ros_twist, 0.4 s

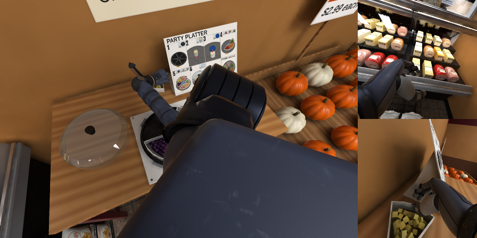R 427 -640 907, 21 -53 -82, -58 -74 33, 12, tips 16 33 124, 24 60 125, 6 60 125, -10 40 66, -21 39 60. L 498 372 1046, 70 -33 -64, -42 -91 0, 52, tips 15 -13 124, 24 -80 125, 6 -80 125, -10 -40 66, -22 -39 60. Base. Head -68 58. Camera 76 -63 1529, 20 -48 -85, -92 -38 0

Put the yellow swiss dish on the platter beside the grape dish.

right_twist: {linear: {x: -0.003, y: -0.005, z: -0.032}, angular: {x: 0.00, y: 0.00, z: 0.00}}
right_gripper: {position: 0.012}
right_thumb: {thumb_x: 0.000, thumb_y: 0.000, thumb_z: 0.000}
right_index: {index_x: 0.000, index_y: 0.000, index_z: 0.000}
right_middle: {middle_x: 0.000, middle_y: 0.000, middle_z: 0.000}
right_ring: {ring_x: 0.000, ring_y: 0.000, ring_z: 0.000}
right_little: {little_x: 0.000, little_y: 0.000, little_z: 0.000}
left_twist: {linear: {x: 0.000, y: 0.000, z: 0.000}, angular: {x: 0.00, y: 0.00, z: 0.00}}
left_gripper: {position: 0.052}
left_thumb: {thumb_x: 0.000, thumb_y: 0.000, thumb_z: 0.000}
left_index: {index_x: 0.000, index_y: 0.000, index_z: 0.000}
left_middle: {middle_x: 0.000, middle_y: 0.000, middle_z: 0.000}
left_ring: {ring_x: 0.000, ring_y: 0.000, ring_z: 0.000}
left_little: {little_x: 0.000, little_y: 0.000, little_z: 0.000}
cmd_vel: {linear: {x: 0.000, y: 0.000}, angular: {z: 0.000}}
head: {pan: 0.00, tilt: 0.00}
